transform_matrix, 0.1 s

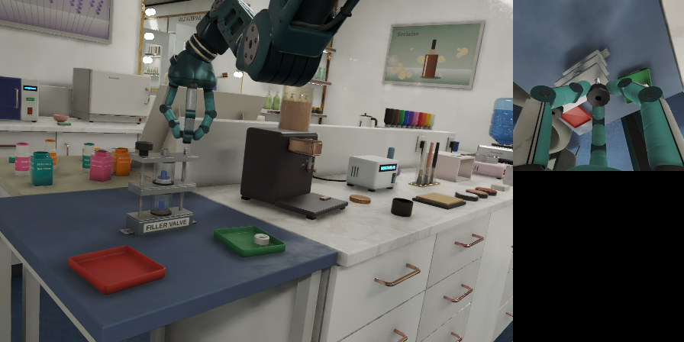R 463 -412 1074, 0 0 -100, -100 4 0, 24, tips 0 -21 151, 18 10 151, -18 10 151. Camera 104 344 1160, 26 -95 -18, -95 -28 11
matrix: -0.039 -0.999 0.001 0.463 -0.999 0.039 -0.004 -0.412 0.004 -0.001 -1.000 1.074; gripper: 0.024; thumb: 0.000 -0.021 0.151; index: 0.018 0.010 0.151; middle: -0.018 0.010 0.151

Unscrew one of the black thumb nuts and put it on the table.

matrix: -0.030 -1.000 0.001 0.462 -1.000 0.030 -0.004 -0.411 0.004 -0.001 -1.000 1.086; gripper: 0.009; thumb: 0.000 0.004 0.138; index: -0.012 -0.007 0.130; middle: 0.011 -0.007 0.131
